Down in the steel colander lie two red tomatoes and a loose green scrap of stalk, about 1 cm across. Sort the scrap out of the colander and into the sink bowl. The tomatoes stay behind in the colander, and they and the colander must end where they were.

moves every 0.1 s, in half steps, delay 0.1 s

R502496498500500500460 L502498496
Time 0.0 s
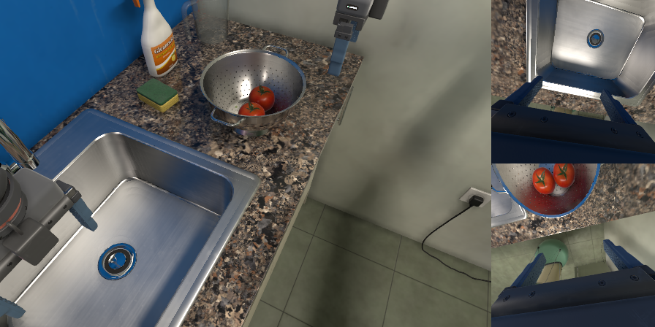C552 R546589384500600500544500590110e666569401 L440600287500600500544500590110e448562162

R490500501500500500460
R475504507500500500460e467494508
R449510515500500500460
R426516526500500500460 L500498498
R411520533502500500460
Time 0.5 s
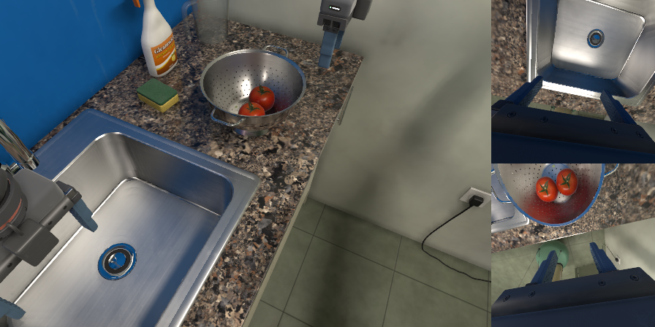C552 R536591388500600500544500590042e658565402 L440600287500600500544500590110e448562162

R403522536502500502479e411452499
R403522534500500502500e411456497
R403524534e403460496
R405536534e401472496
R413550533e405486498 L502496498
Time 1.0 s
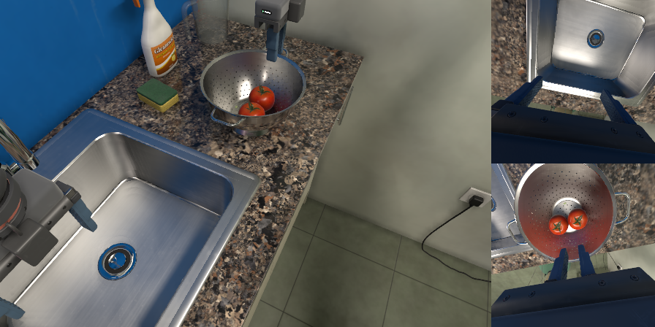C552 R510599398501600499544500590021e637555401 L440600287500600500544500590110e448562162

R424568528e414500501
R440582522e426512504
R459584514e443534510
R479580508e459552516
R490566503e472554517
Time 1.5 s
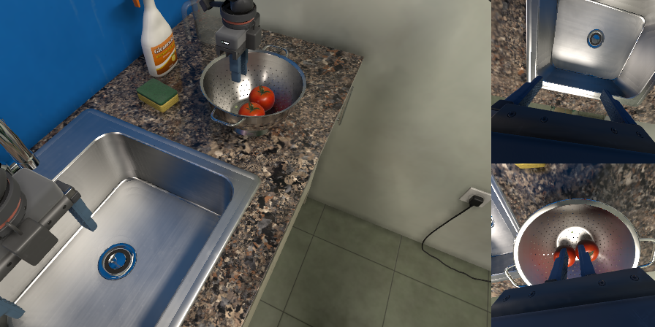C552 R495621404501600500544500590021e623561403 L440600287500600500544500590110e448562162

R498546498e479548514
R500526496e481532508
Re482518504
hold
hold
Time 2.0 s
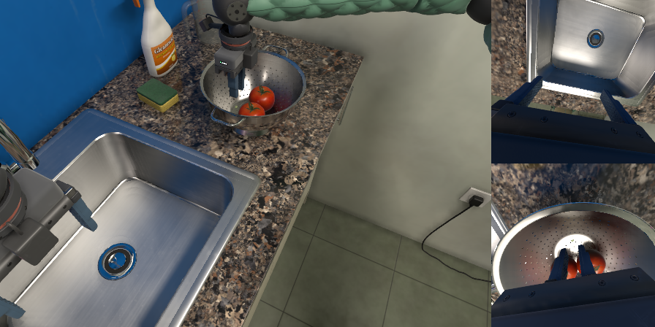C552 R495628404500600500544500590021e622567405 L440600287500600500544500590110e448561162

hold
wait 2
R504494496
R504492496
hold
hold
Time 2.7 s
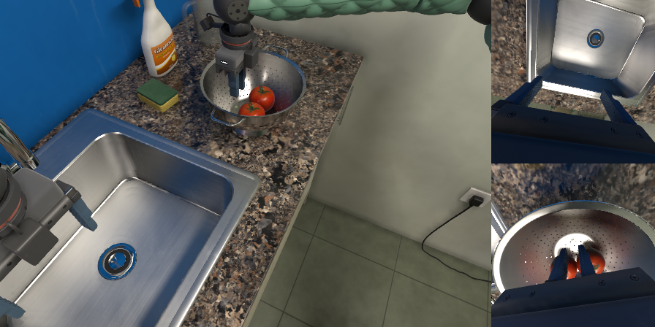C552 R495627404500600500544500590021e623567405 L440600287500600500544500590110e448562162

hold
R502498498
R502502496
R500506496
R500508498
R500506498
R502506498
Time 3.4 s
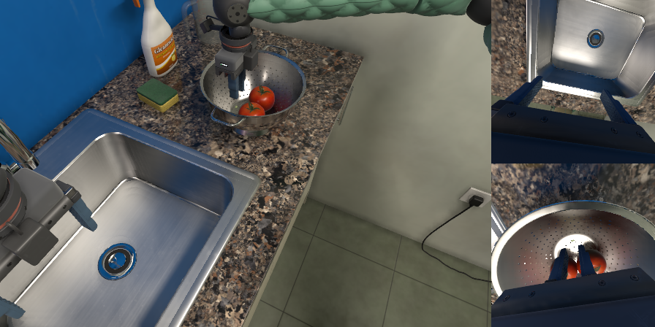C552 R495629404500600500544500590021e622568405 L440600287500600500544500590110e448562162

R502506496
R502508496
R500508496
R500508498502500500500
R502506498
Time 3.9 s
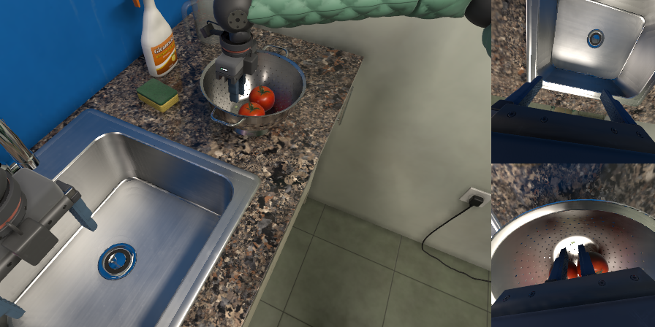C552 R495632404500600500544500590021e622569406 L440600287500600500544500590110e448562162

R502506498
R502506498
R500506496
R500506496
R502506498
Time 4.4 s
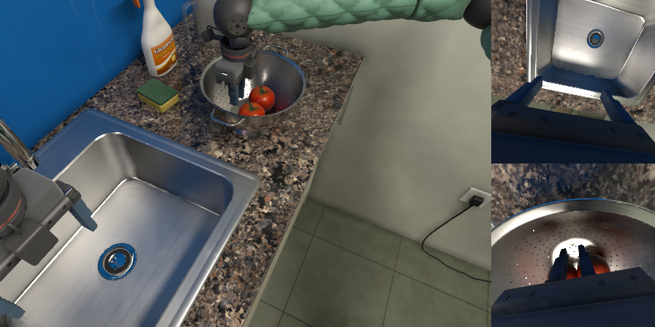C552 R495635404500600501544500590021e622570406 L440600287500600500544500590110e448562162

R502506498
R502508498
R502508496
R502506498e480498498
R500506498
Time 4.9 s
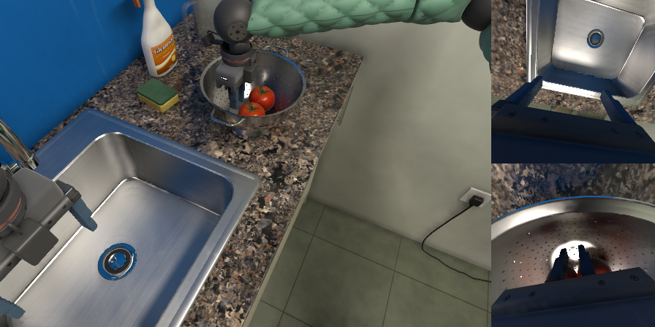C552 R495638404500600501544500590021e622571406 L440600287500600500544500590110e448562162

R500506498
R502506496
R502502498 L502498498
R502502498
R502502498
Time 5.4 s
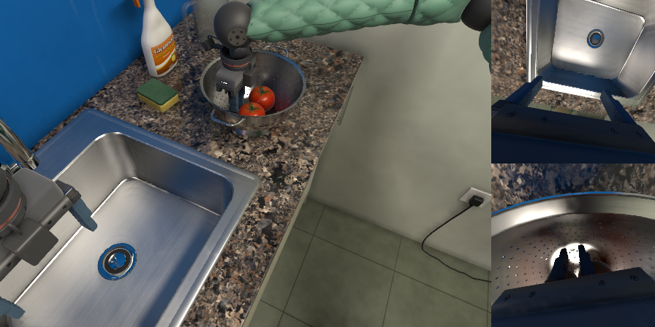C552 R495640404500600501544499590021e622571406 L440600287500600500544500590110e448562162

R502496498
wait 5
R502496496500500500497
hold
R500496496500500500496
hold
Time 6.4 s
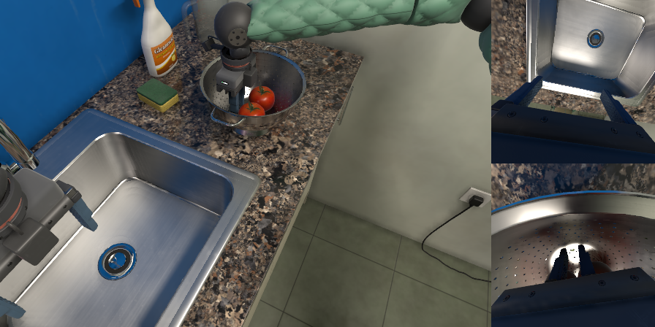C552 R495640404500600500544500590017e622571406 L440600287500600500544500590110e448562162

R502496498500500500497
hold
R502496498500500500497
hold
R500496498500500500497
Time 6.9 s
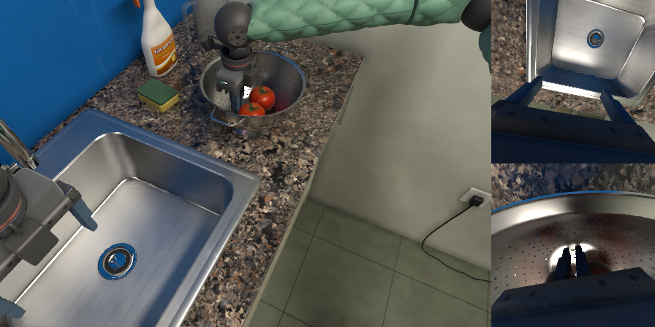C552 R495640404500600500544500590011e622572406 L440600287500600500544500590110e448562162

hold
R502496496
R502490496
R502480498
R502462498502500500496
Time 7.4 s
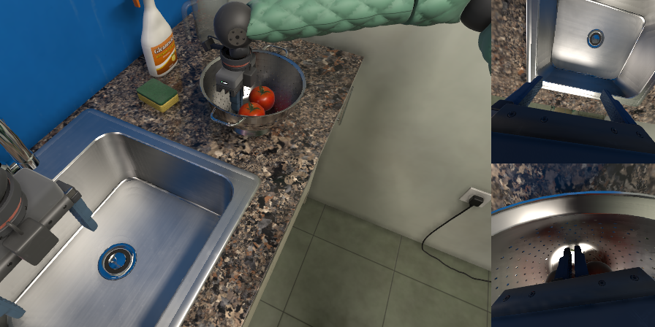C552 R495639404500600500544500590007e622571406 L440600287500600500544500590110e448562162

R502448498
R502446496
R502454496e481482494
R500470498
R500484498500500500509
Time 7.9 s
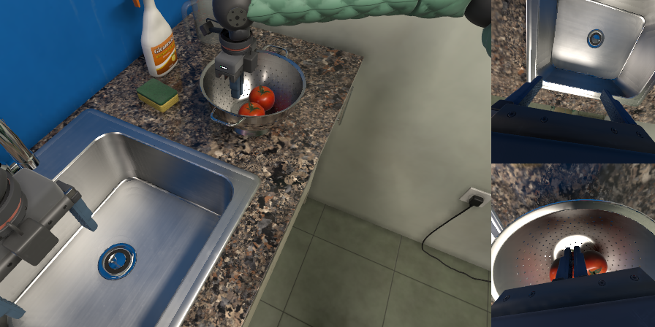C552 R495628404500600501544499590005e622567405 L440600287500600500544500590110e448562162

hold
hold
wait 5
R502496496
hold
hold
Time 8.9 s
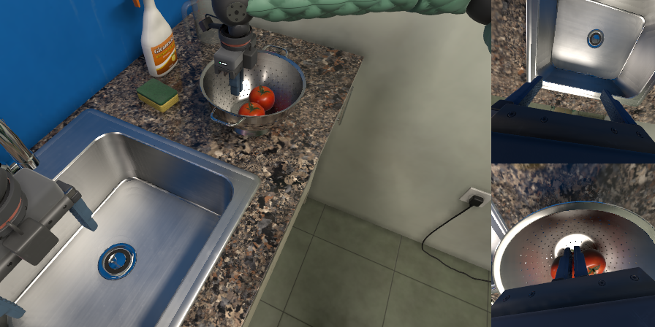C552 R495628404500600501544499590006e622567405 L440600287500600500544500590110e448562162

R497480492
R492460485
R485434471
R477420456e458466486
R465424437e444456480
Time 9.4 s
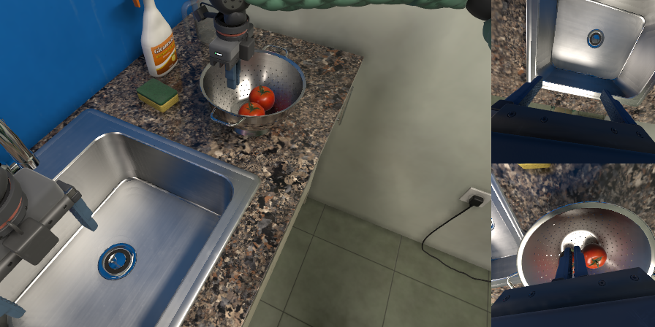C552 R492616399500600501544499590006e619563403 L440600287500600500544500590110e448562162

R456436422
R449460413
R444482407e419476476
R444498403498504500500e415478475
R443504401500506500500e415482473
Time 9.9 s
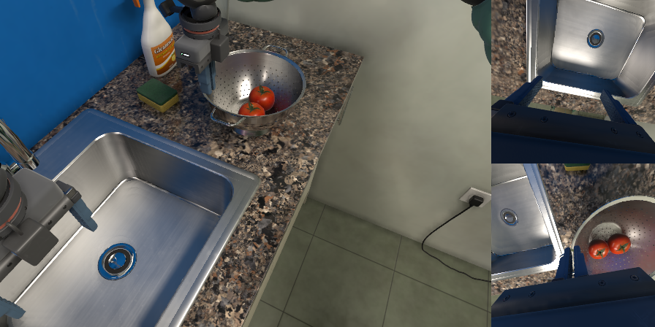C552 R478608377501600501545499589006e603553398 L440600288500600500544500590110e448562162

R443508401500510500500e415486471
R443512401500512502500e412486467
R446520407498514502500e414492467
R448532409498516500500e412500467
R451548413500516500500e412508467
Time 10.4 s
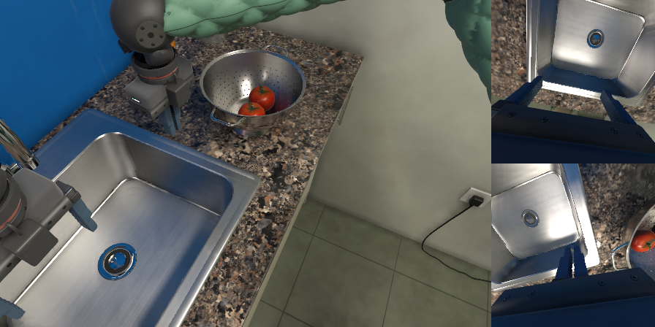C552 R463614352501600500555499583006e584549390 L440600287500600500544500590110e448561162

R455558420500514502500e416514469
R462572430500514502500e421524472
R467578437500514502500e427530475
R475588448500514500500e431538479
R480596458498514500500e438542482
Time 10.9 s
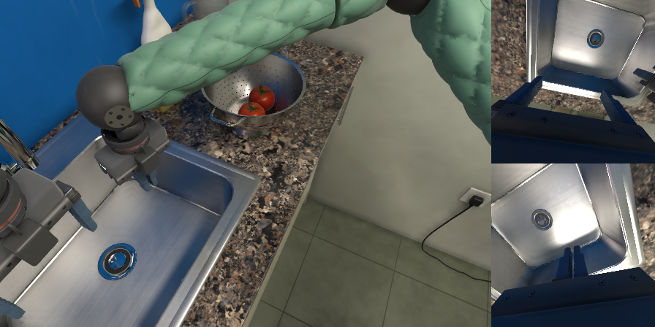C552 R453634334500600501566499575006e567553383 L440600287500600500544500590110e448561162

R484604463498516500500e440550486
R487602467500516502500e444550486
R489604469500514502500e442554484
R489600471500514502500e446554484
R489596471500512500500e446554482
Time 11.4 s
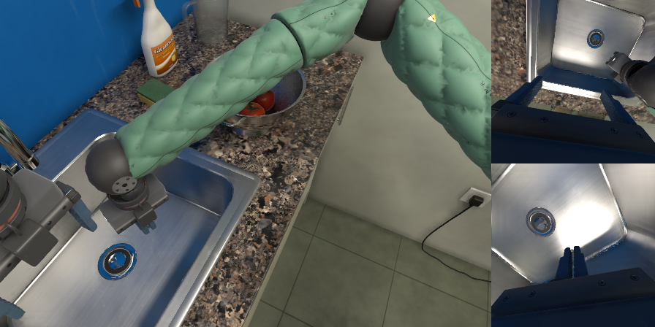C552 R448662326500600500575500566006e555563380 L440600287500600500544500590110e448561162

R489592473500508500500e448556481
R492580477e454554483
R492568481e460550484
R494554485e466542485
R497540486
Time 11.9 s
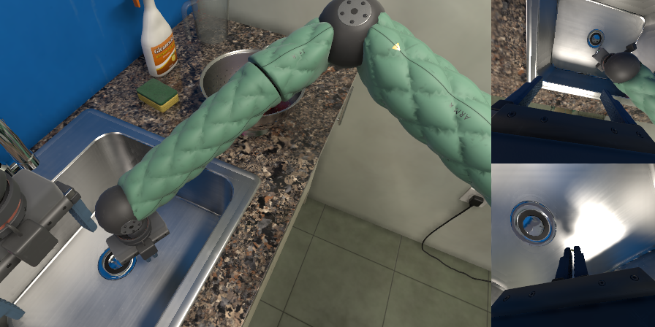C552 R446683320500600500578500563006e546573377 L440600287500600500544500590110e448561162

R499528490
R499518494
hold
hold
R502496500
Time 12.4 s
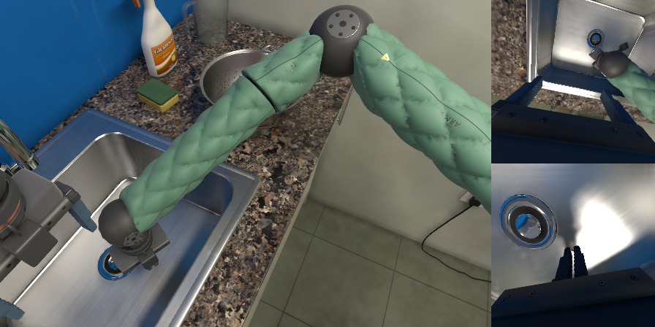C552 R445687319500600500578500563006e544576376 L440600287500600500544500590110e448561162

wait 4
R502498502
hold
hold
hold
R502496500500500500519
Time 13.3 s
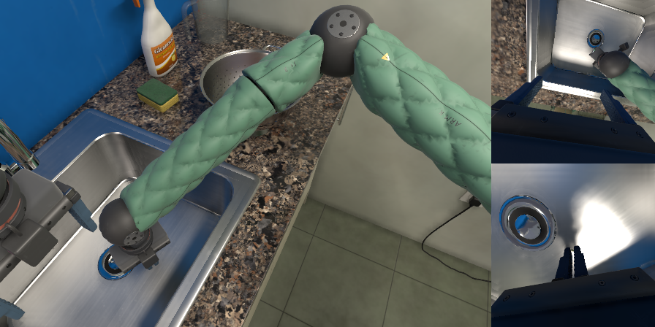C552 R445688319500600500578500563006e544576376 L440600287500600500544500590110e448561162

hold
hold
hold
R502488498
R502474500
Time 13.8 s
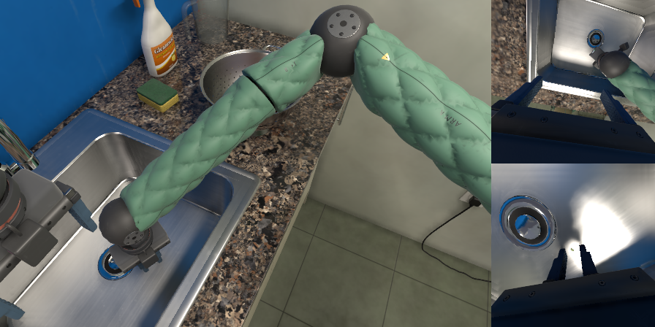C552 R445687319500600500578500563025e544575376 L440600287500600500544500590110e448561162

R504452504500500502540
R511430509500500500540e515474505
R518414516500500500540e523466508
R520402522500500500540e531462511
R525404524500500500540e533468513
